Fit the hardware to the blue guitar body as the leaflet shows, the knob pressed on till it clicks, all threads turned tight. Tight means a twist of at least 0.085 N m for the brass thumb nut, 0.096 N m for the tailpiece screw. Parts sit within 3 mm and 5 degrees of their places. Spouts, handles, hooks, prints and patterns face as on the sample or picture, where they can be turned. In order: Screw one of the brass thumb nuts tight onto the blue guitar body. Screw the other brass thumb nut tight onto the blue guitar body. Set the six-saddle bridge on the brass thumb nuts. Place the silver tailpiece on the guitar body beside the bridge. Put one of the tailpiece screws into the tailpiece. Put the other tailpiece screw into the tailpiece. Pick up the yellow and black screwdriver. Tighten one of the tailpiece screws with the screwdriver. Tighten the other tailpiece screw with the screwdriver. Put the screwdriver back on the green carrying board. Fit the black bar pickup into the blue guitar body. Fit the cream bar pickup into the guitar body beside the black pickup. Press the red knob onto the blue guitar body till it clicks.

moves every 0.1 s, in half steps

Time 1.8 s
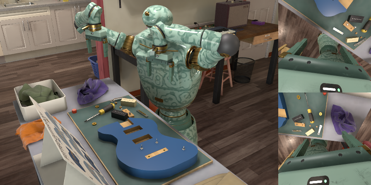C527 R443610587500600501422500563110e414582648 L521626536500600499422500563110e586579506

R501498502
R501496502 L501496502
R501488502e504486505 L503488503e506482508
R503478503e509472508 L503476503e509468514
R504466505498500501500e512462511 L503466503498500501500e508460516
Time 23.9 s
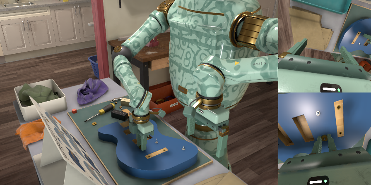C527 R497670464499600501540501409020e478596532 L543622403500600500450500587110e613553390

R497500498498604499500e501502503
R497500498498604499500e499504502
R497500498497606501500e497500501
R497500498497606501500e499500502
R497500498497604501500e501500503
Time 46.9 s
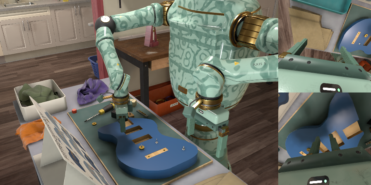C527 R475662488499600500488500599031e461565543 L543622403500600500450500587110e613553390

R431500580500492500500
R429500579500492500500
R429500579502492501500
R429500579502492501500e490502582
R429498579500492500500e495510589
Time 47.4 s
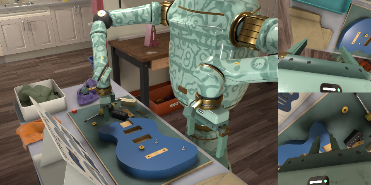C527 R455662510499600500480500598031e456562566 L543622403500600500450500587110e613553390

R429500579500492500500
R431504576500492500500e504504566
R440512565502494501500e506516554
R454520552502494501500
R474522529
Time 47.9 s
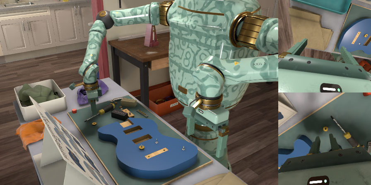C527 R439665528499600500474500597031e457565583 L543622403500600500450500587110e613553390

R490518510
R499510502
hold
hold
hold
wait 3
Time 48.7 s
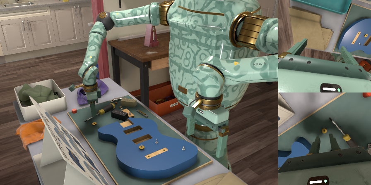C527 R438667528499600500474499597031e457567583 L543622403500600500450500587110e612553390

R498518499
R497538498
R497544498
R498540499
R499534502
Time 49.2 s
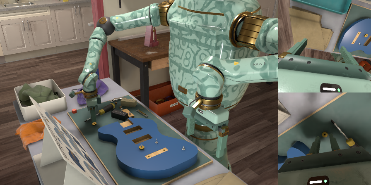C527 R438676528499600501474499597031e458573579 L543622403500600500450500587110e612553390

R501530503
R500522500
R500516500
hold
hold
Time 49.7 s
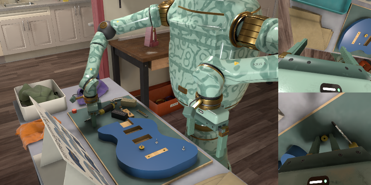C527 R438682528499600500474499596031e459577577 L543622403500600500450500587110e612553390

hold
hold
R500500500500500500469
hold
hold
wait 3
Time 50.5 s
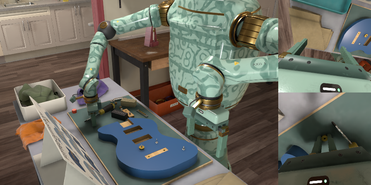C527 R438682528499600500474499596020e459577577 L543622403500600500450500587110e612553390

R502472501
R503444499500498500500
R511422493500496500500
R526416483500492500500
R550436464501486498500
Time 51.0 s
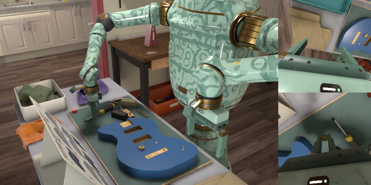C527 R440666526499600500471500596020e457567582 L543622403500600500450500587110e612553390

R571462448501480498500
R580484440500476500500
R584496437500474500500
R586498438500474500500
R585498440500474500500
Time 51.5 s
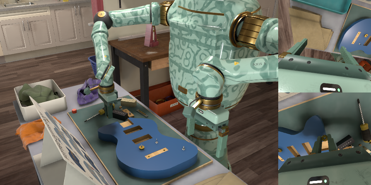C527 R462661510498600501450499587020e456564569 L543622403500600500450500587110e612553390

R585500440501474498500
R583500439499476497500
R583500439498476499500
R584500442500474500500
R583500439500474500500
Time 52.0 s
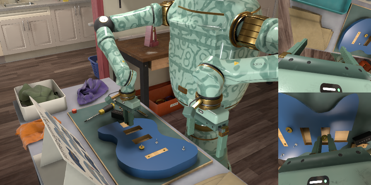C527 R485662493499600501430498572020e460566548 L543622403500600500450501587110e612553390

R583498439500476500500
R583498439500476500500
R579500442498474499500
R568504449498478499500
R555506460500484500500
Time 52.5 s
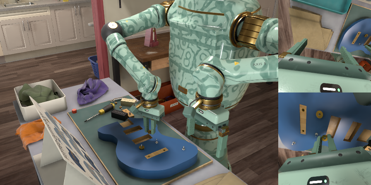C527 R507662476499600501416498554020e471569527 L543622403500600500450500587110e612553390

R535508474500490500500
R519508488498494499500
R506504497
hold
hold
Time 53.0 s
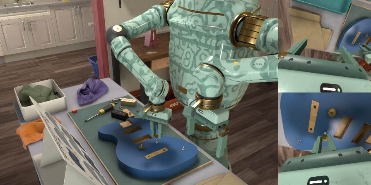C527 R512664473499600500413499549020e475571522 L543622403500600500450500587110e612553390

hold
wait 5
R500502500
R498506499
R498510499
R498512499
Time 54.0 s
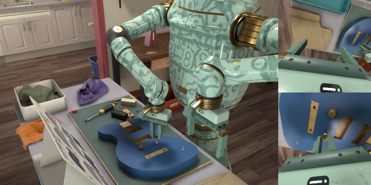C527 R512665472499600500413499549020e475572522 L543622403500600500450500587110e612553390

R500510500
R502510501
R502510501
R500510500
R499510502
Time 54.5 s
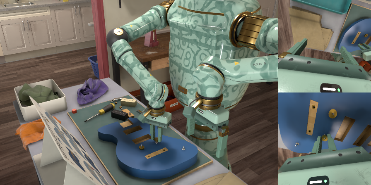C527 R512668472499600500413499549020e476574522 L543622403500600500450500587110e612553390

R499510502
R500510500
R502508501
hold
hold
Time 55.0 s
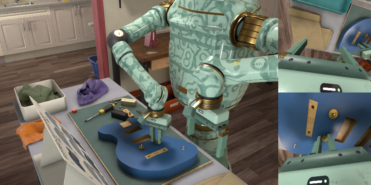C527 R512670472499600500413499549020e476576522 L543622403500600500450500587110e612553390

R499502502501546503500
R499502502501592503500
R499502502500606500500
R499502502500608500500e498536520
R499502502500610500500
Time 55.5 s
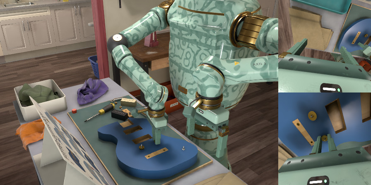C527 R512670473498600500480500598020e475581526 L543622403500600500450500587110e612553390

R500502500500610500500
R500502500500610500500
R500502500500610500500
R498502499500610500500
R498502499498610499500e508542523
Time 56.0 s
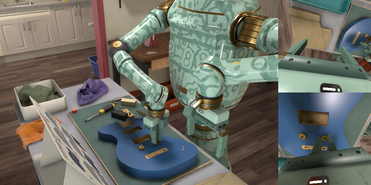C527 R512670473498600501575501567020e475590530 L543622403500600500450500587110e612553390

R498502499498610499500
R498502499498610499500e507524511
R498502499498610499500e502506501
R499502497500610500500e501502498
R499502497500610500500e502506501
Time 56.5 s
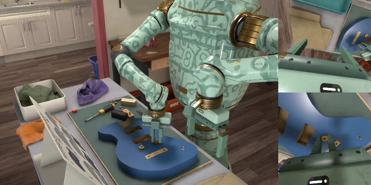C527 R512670473499600501595502469020e477595533 L543622403500600500450500587110e612553390

R499502497497610501500e502502501
R498502496497610501500e502500501
R498502496498610499500e500500500
R497502498497610501500e500502500
R497502498497608501500e501506503
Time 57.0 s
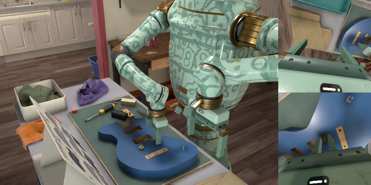C527 R513670473498600501521501402020e477595533 L543622403500600500450500587110e612553390

R497502498498610499500e502504501
R497502498498610499500e502502501
R497502498497610501500e500500500
R497502498497602501510
R497502498499566502508
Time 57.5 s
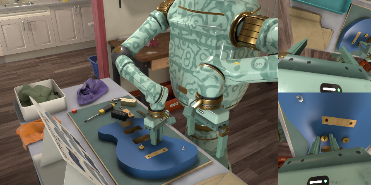C527 R512671473499600501431499427029e477597534 L543622403500600500450500587110e612553390

R498502499500522500500
R500500500500464500500
R502500501500416500500
R502498501500396500500
R501498503500394500500
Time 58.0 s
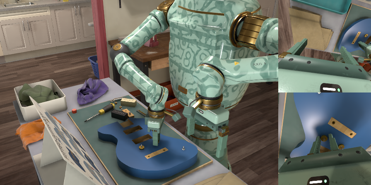C527 R512671472498600500482500402028e476593532 L543622403500600500450500587110e612553390

R501500503500394500500
R501500503500394500500
R501498503502394501500
R502498501502394501500
R500498500501394498500
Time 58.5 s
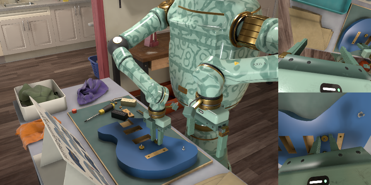C527 R512671473498600500575502434028e475584527 L543622403500600500450500587110e612553390

R499500502501394498500
R501500503500394500500
R501498503500394500500
R500498500500394500500
R500500500500394500500
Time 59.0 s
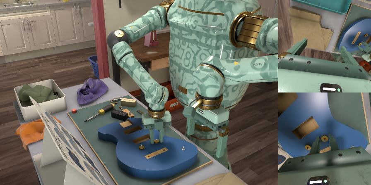C527 R512671473498600500596502529028e476576522 L543622403500600500450500587110e612553390

R500500500501394498500
R500498500503394499500
R500498500500394500500e505488491
R500500500500394500500e499502502
R499500502500394500500e499502502
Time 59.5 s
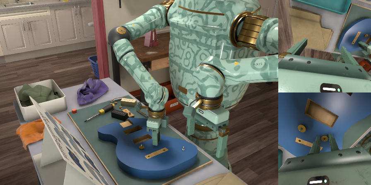C527 R512671473498600500525500597028e478572519 L543622403500600500450500587110e612553390

R499500502500394500500e500500500
R500498500500394500500e501498498
R501498498500394500500e499504502
R501500498500394500500
R500500500500394500500e501502498
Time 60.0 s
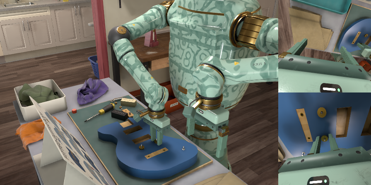C527 R512671472498600500431499572028e478571519 L543622403500600500450500587110e612553390

R500498500500394500500e499504502
R502500501500394500500e499504502
R502500501500394500500
R502500501502402501500
R500498500500438500500
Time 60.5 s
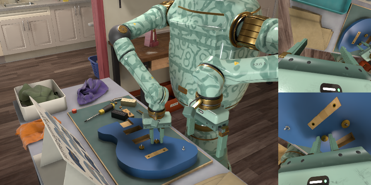C527 R512671472498600500401498485028e479570517 L543622403500600500450500587110e613554390

hold
R500498500500498500500
hold
R502500501500502500489
R502500501500504500500
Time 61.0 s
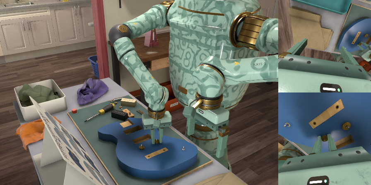C527 R512671472498600500402498482020e479569517 L543622403500600500450500587110e613554390

R501500503500512500500
R499500502500548500500
R499500502500586500500e491524516
R499500502500602500500
R499500502500604500500
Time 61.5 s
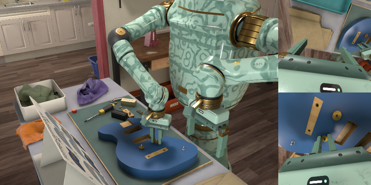C527 R512671472498600500411498546020e477573520 L543622403500600500450500587110e613553390

R499500502500604500500
R499500502500600500500
R499500502500576500500
R500500500500548500500
R500500500500536500500
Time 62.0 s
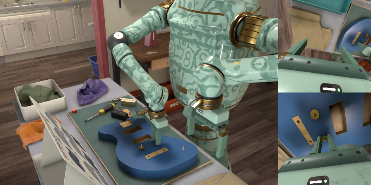C527 R512671473498600501463499593020e476578523 L543622403500600500450500587110e612553390

R500500500500534500500
R500500500499534502500
R500500500499538502500
R500500500500564500500e497524517
R500500500498590499500
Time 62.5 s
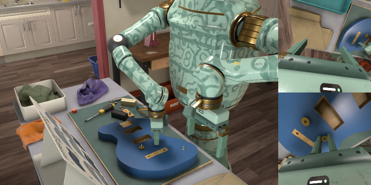C527 R512671473498600501512499599020e475582525 L543622403500600500450500587110e612553390

R500500500498602499500
R500500500498604499500
R500500500499604502500
R498500499499604502500
R498500499498604499500
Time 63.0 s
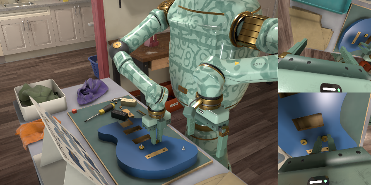C527 R512671473498600501590501544019e476590530 L543622403500600500450500587110e612553390

R498500499497604501500
R498500499499604502500
R499500497498598499500e503512506
R499500497498574499500e498496499
R498500499499548502500
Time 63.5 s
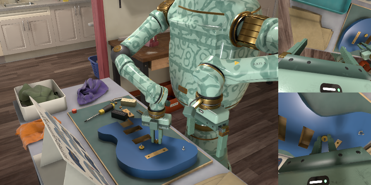C527 R512671473499600501592501462019e477595533 L543622403500600500450500587110e612553390

R498500499499536502500
R498500499499534502500e500500500
R498500499500534500500e499492495
R498500499500538500500
R497500498499562502500e500500500
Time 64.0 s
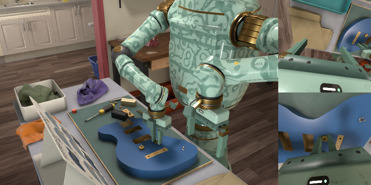C527 R512671473499600501571502430019e477596533 L543622403500600500450500587110e612553390

R498500496497590501500e498498499
R498500496497602501500e500502500
R497500498499604502500e501500498
R497500498500604500500e501498498
R497500498498600499500e499494497
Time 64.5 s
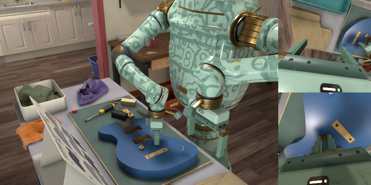C527 R512671473499600501483501402019e477596533 L543622403500600500450500587110e612553390

R497500498497574501500
R497500498499548502500
R497500498499536502500e499498497
R497500498499534502500e497490494
R497500498499534502500
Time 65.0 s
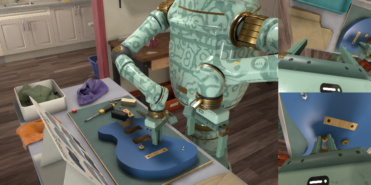C527 R512671473499600501441500419019e477596533 L543622403500600500450500587110e612553390

R497500498499532502509
R497500498499522502500
R497500498500504500500
R502500501500458500500
R503498502500414500500
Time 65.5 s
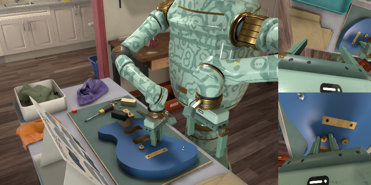C527 R512671472498600500449499414028e477596533 L543622403500600500450500587110e612553390

R503498502500396500500
R502500501500394500500
R501500503502394501500
R501498503502394501500
R501498503501394498500
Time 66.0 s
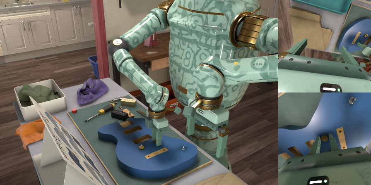C527 R512671473498600500546501411028e476587528 L543622403500600500450500587110e612553390

R501500503501394498500
R501500503500394500500
R499498502500394500500
R499498502500394500500
R500500500500394500500
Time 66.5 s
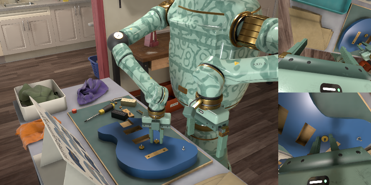C527 R512671473498600500600502494028e476578523 L543622403500600500450500587110e612553390

R500500500500394500500
R500498500500394500500
R500498500500394500500
R500500500502394501500e505488491
R500500500502394501500e502498497
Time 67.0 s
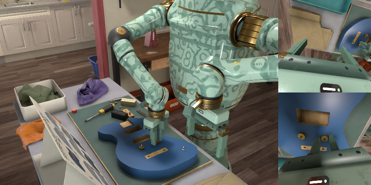C527 R512671473498600500557501582028e478572519 L543622403500600500450500587110e612553390

R500500500501396498500e499502502
R500498500501394498500e500498500
R500498500500394500500e500498500
R500500500500394500500e499502502
R500500500500394500500e500500500
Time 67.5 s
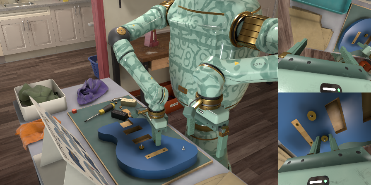C527 R512671472498600500461499592028e478572519 L543622403500600500450500587110e612553390

R500500500500394500500e501500498
R502498501500394500500e501498498
R502498501500394500500e499504502
R502500501500394500500
R502500501500394500500e506488490
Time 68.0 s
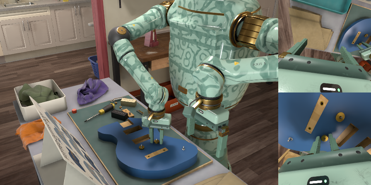C527 R512671473498600500401498515028e478572519 L543622403500600500450500587110e612553390

R501498498500400500500
R500500500500438500500
hold
R500498500500498500500
hold
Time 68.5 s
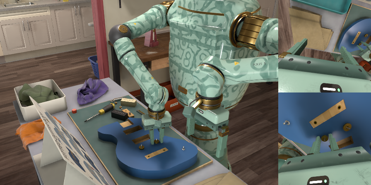C527 R512671472499600500403499477028e479569517 L543622403500600500450500587110e613553390

hold
R502500501500504500488
R502500501500514500500
R499500502500550500500
R499500502500586500500
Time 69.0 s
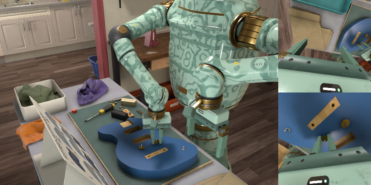C527 R512671472499600500400499504019e478570518 L543622403500600500450500587110e613554390

R499500502500602500500
R499500502500600500500
R499498502500576500500
R500498500500548500500
R500498500500536500500
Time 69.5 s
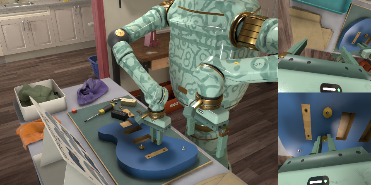C527 R512671472499600500427499569019e477575521 L543622403500600500450500587110e613554390

R500498500500534500500
R500498500500534500500
R500498500500540500500
R499498502500564500500e497522514
R499498502499590502500
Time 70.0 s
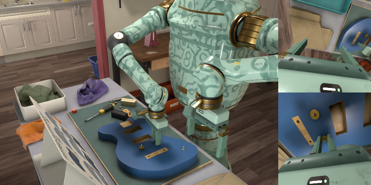C527 R512671473499600500469499595019e476578523 L543622403500600500450500587110e612553390

R499498502499602502500
R500498500500606500500
R500498500498606499500
R500498500497604501500
R500498500500604500500
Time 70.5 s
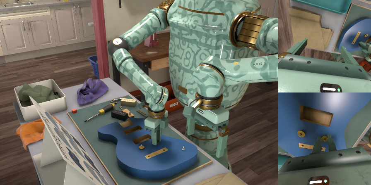C527 R512671473498600501563501577019e475586528 L543622403500600500450500587110e612553390

R500498500498604499500
R500498500497606501500e505538524
R498498499497606501500
R498500499498604499500
R500500500498600499500e505516507
